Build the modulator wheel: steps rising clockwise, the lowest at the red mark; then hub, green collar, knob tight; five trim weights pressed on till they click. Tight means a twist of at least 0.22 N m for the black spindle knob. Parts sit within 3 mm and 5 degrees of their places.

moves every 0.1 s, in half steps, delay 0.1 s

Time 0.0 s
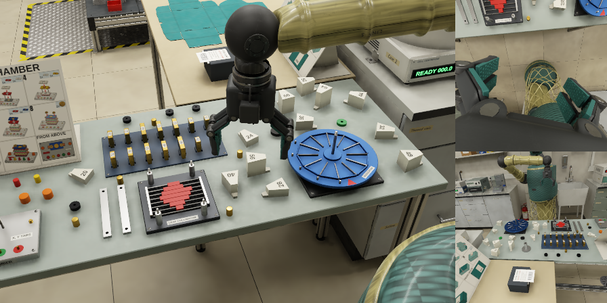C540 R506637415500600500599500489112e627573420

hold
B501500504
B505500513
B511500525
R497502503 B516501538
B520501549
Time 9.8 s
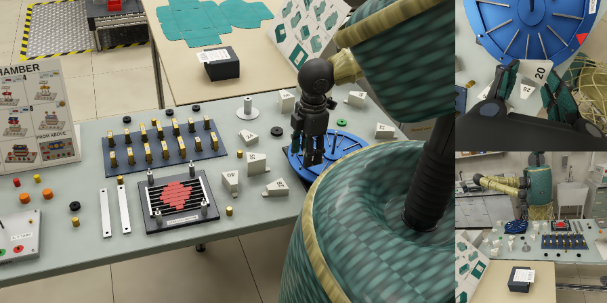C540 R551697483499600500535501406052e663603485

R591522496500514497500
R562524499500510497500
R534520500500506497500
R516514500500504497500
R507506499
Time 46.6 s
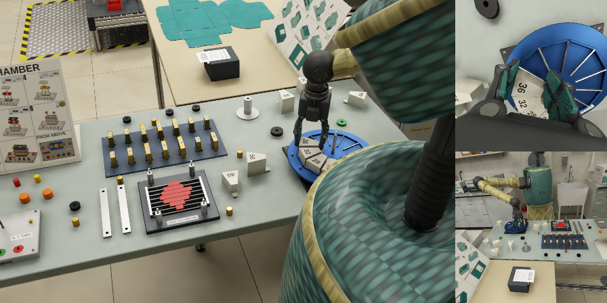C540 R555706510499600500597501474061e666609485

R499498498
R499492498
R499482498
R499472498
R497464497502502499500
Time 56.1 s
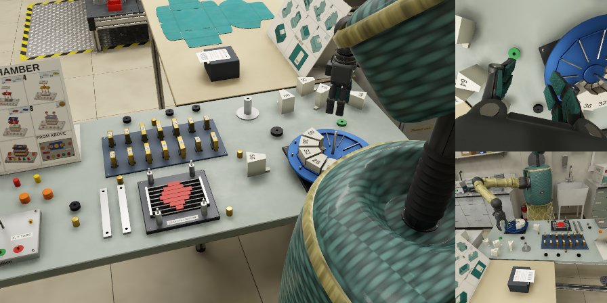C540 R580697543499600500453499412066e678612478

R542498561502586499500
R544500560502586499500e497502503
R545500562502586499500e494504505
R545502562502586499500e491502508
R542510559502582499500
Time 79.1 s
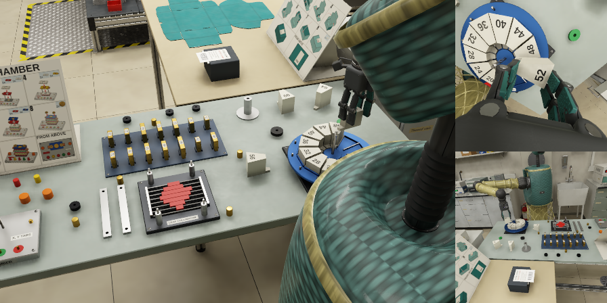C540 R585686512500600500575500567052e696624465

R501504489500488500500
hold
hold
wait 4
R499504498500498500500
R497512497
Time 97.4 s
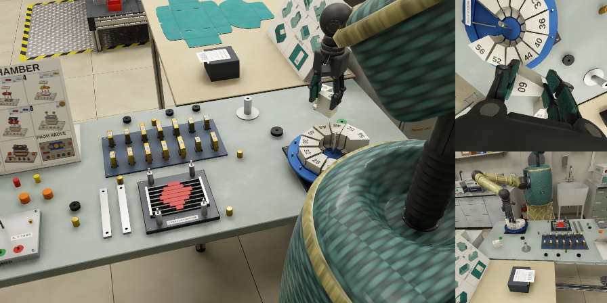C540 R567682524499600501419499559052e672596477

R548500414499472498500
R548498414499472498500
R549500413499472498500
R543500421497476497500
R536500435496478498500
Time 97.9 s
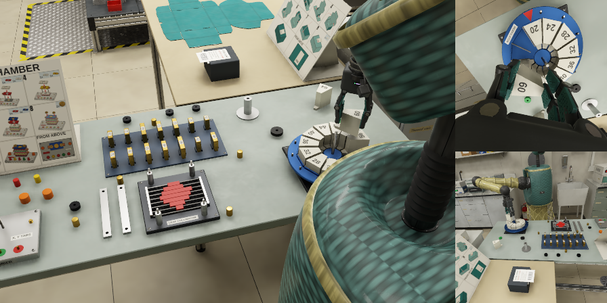C540 R581682501499600501407499536052e693612464

R523504454497484500500
R515508471499492498500
R507506486
hold
hold
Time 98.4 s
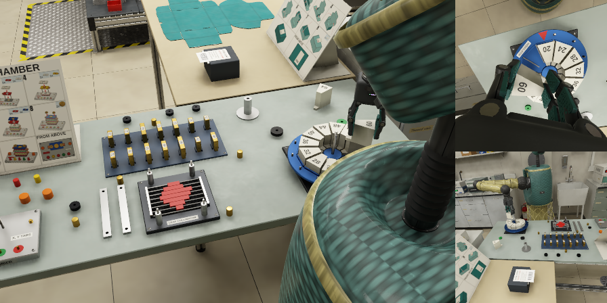C540 R586683493500600500403500526052e701623458

hold
hold
R500504500
R498512501
R499530498501498502500
R499548498
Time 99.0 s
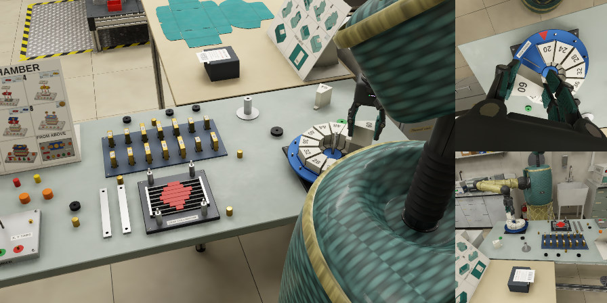C540 R586684493500600500404500526052e701623458

R500556500
R499552498
R499538498
R499522498
R500510497
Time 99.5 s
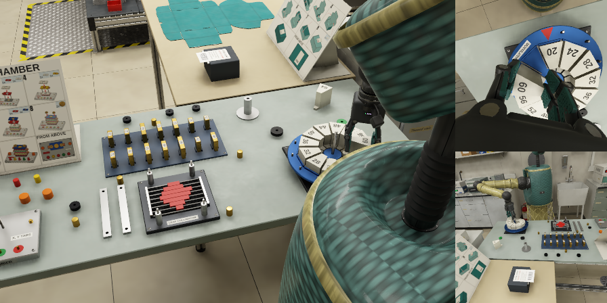C540 R586698493500600500403500525052e701625459

R499504498
R499502498
hold
hold
R499500498500500500510
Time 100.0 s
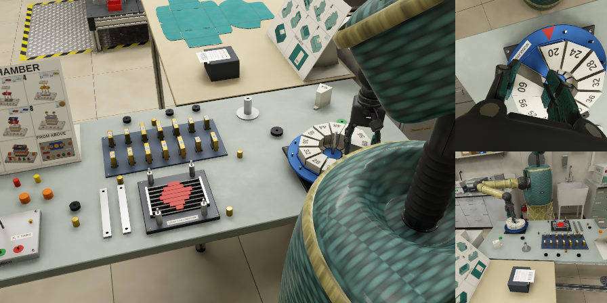C540 R586700493500600501403500525052e700625459

hold
hold
hold
R500494500
R500484500
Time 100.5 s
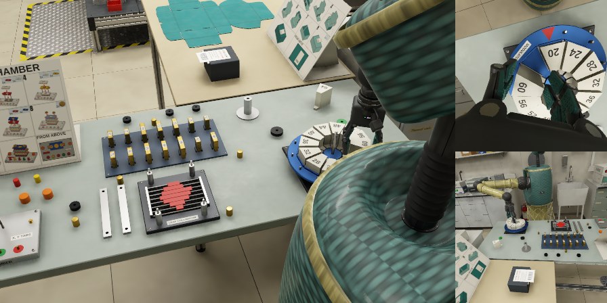C540 R586699493500600501403500525062e701625459

R498466501
R498446504500498500500
R497440524499490498504
R493442553499478498500
R491458576500470500500
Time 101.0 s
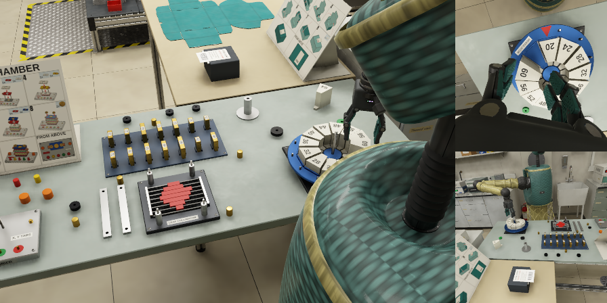C540 R586687497500600501402500520066e700623459

R492478586500466500500
R492492589500464500500e467462529
R490498590500464500500e462470533
R492500589502464499500e461468531
R493500590503462500500
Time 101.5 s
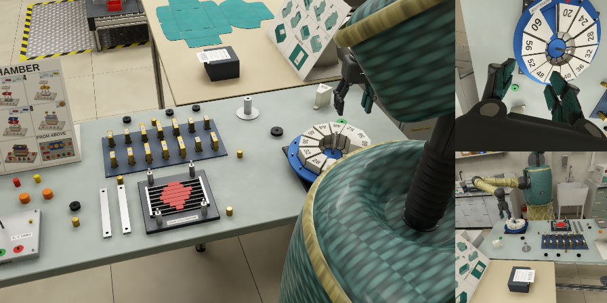C540 R583683523500600499401500483066e689609468

R492500589501462502500
R492500589501464502500
R492502589503464500500
R493506590503464500500
R492518589502464499500
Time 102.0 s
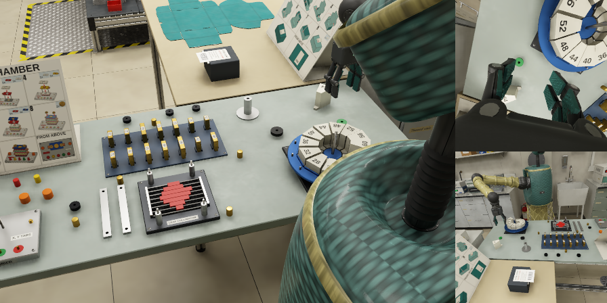C540 R581683548500600499414499450066e675603477

R493538587502464499500
R492554586503464500500
R493560585503466500500
R496552575503470500500
R494536558501476502500
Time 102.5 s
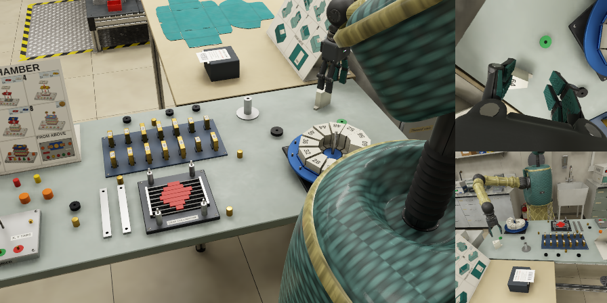C540 R579695570500600499432500426066e662604487

R496518535503484500500
R499506514
hold
hold
hold
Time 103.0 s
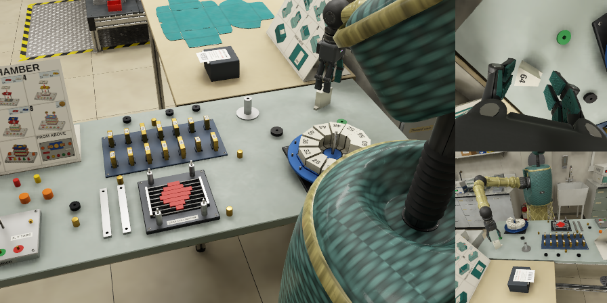C540 R578699576500600500440500420066e655606491

hold
R500514500
R500528500
R500536500
R500534500
R500522500
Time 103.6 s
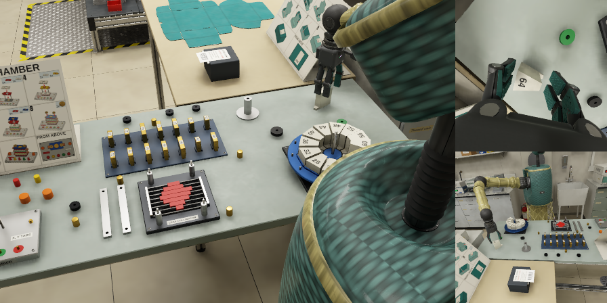C540 R578704577500600500440500420066e654608491

R499510498
hold
hold
R499498498500502500476
hold
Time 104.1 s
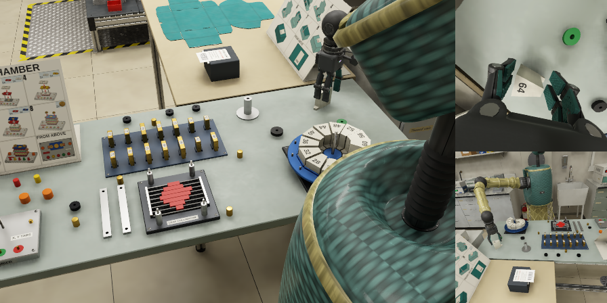C540 R578708577500600500440500420066e654610492

R500498500500500500500
hold
R499498498
hold
hold
R499488498
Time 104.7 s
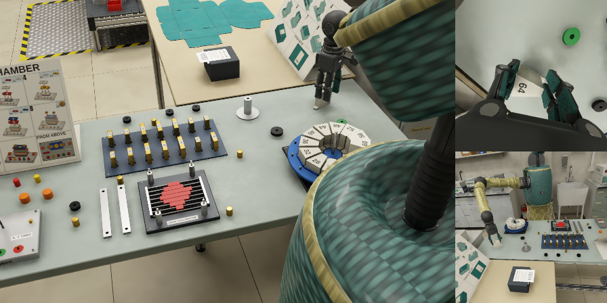C540 R578708577500600500439500421052e654610492

R499476496500502500500
R500454482500510500500
R500436463500518500500
R499422438500532500500
R497418416500544500500
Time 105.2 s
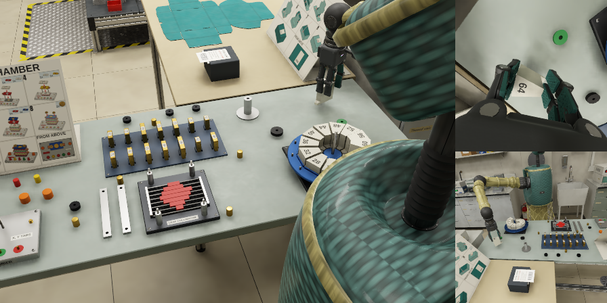C540 R579699573500600500433500425052e658606489

R499420403500550500500e562480455
R501424399497552500500
R500428395497556500500
R497434392497558500500
R499452388497560500500
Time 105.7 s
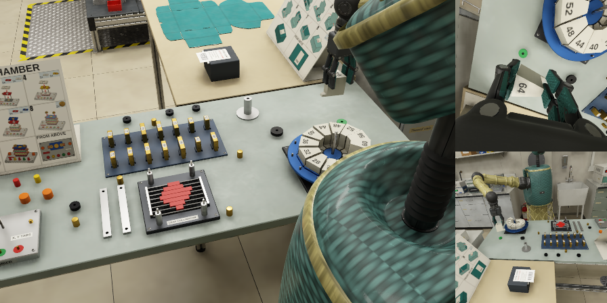C540 R579678547500600501407500464052e675600476

R499468385497560500500
R499484382497562500500
R500494384497562500500
R500498384497562500500
R499500385499562498500e533528477
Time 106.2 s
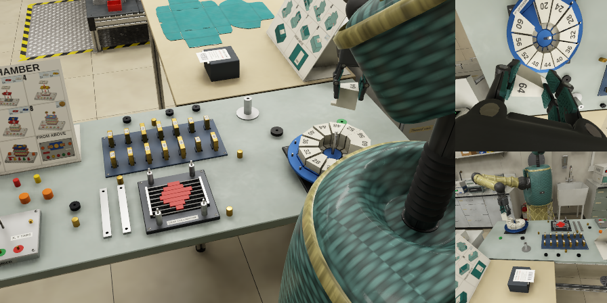C540 R579671516499600501402499521052e689603466

R498506391497558497500
R499514401497552500500
R499530422497542500500
R501542449497528500500
R499538474
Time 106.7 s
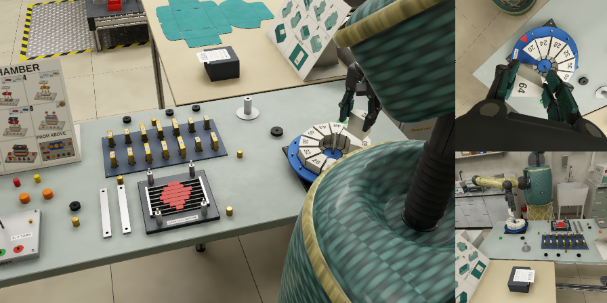C540 R580674489500600501425499566052e696610460

R498524491500504500500
R499512498
R499504498
hold
hold
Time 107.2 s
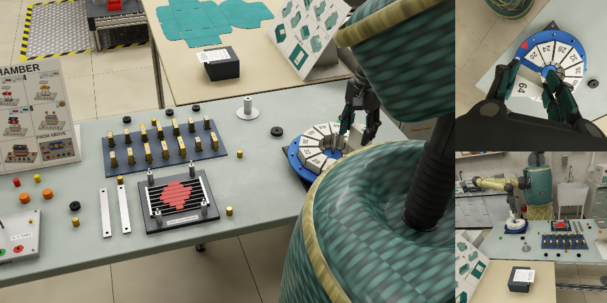C540 R580681486500600500429500571052e697612461

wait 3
R499504498
R497512500
R496532498498500501500
R497552497
R500560497
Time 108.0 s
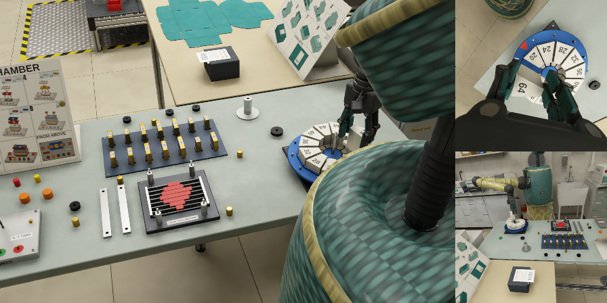C540 R579685486500600500429500571052e696613461

R500558500
R500542500
R499522498
R499510498
R499504498
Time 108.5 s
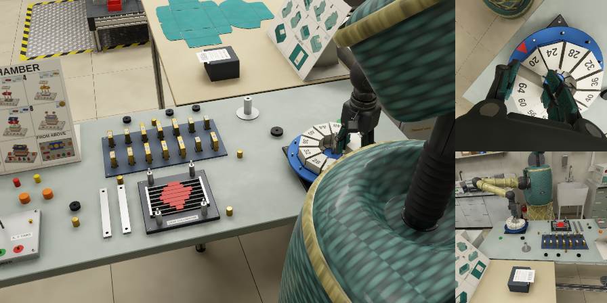C540 R579698486499600499429500571052e695615463

hold
hold
R499502498500500500510
hold
hold
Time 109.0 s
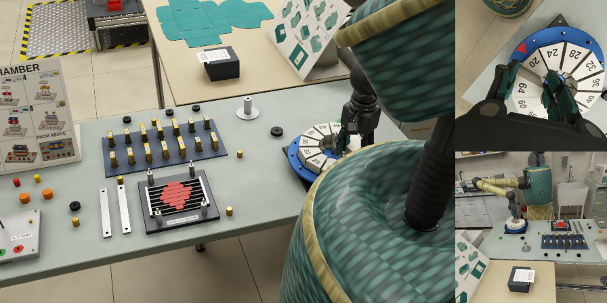C540 R579699486499600500429500571062e695614463

R500498500
R500492500
R500484500
R497468500
R497448500
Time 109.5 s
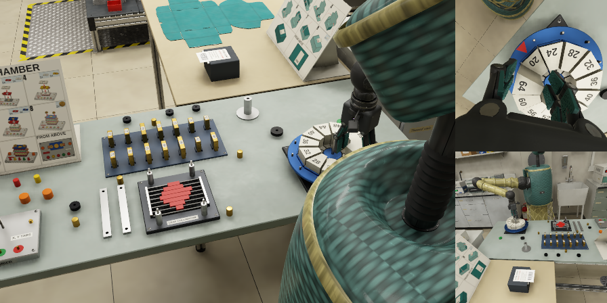C540 R579696486499600500429500571062e695615463

R489438509500496500477
R477440525500492500500
R461458544500486500500e457444526
R448478563500482500500e436436539
R441492572500478500500e421436546
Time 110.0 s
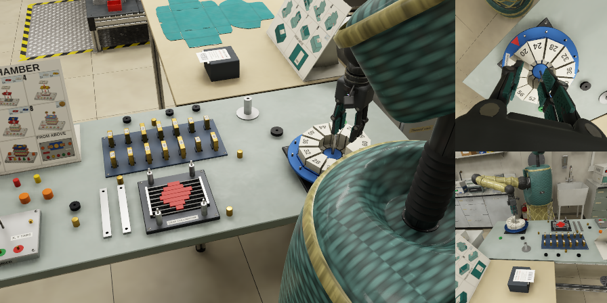C540 R573683493499600500424499565039e691606465

R434498577500476500500e417446550
R434500577500476500500
R436500579501476502500
R436500579503476500500
R434500577503476500500
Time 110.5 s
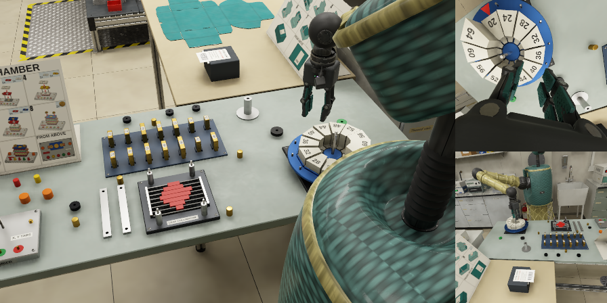C540 R555682514500600499411500546039e668591478

R433500579501474502500
R436500579501476502500
R436502579501476502500e425506535
R436502579503476500500e424510534
R436504579503476500500
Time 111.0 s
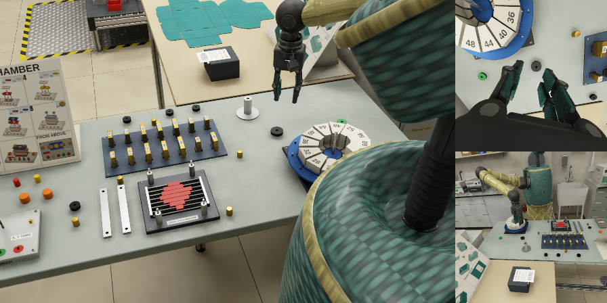C540 R535682538500600499402501522039e640589491

R434508577501476502500
R438524575501476502500
R440542575503476500500
R444554569503478500500
R450560561503482500500
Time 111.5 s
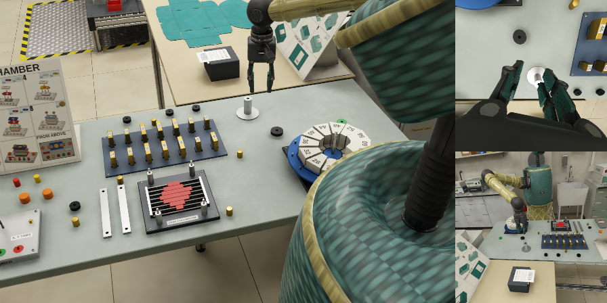C540 R519688557501600499400501502039e621594498

R461554549503484500500
R475538532503490503500
R487520516503494503500
R497508505503498500500
hold
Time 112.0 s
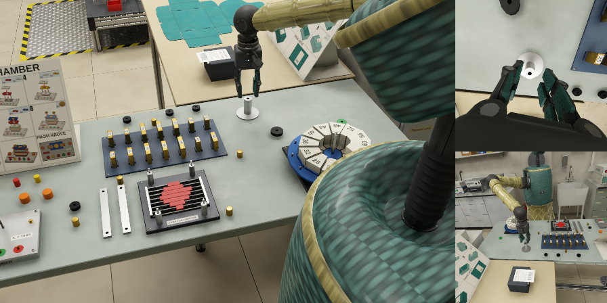C540 R511699566500600499400500491039e607604502

hold
hold
hold
hold
R502512499
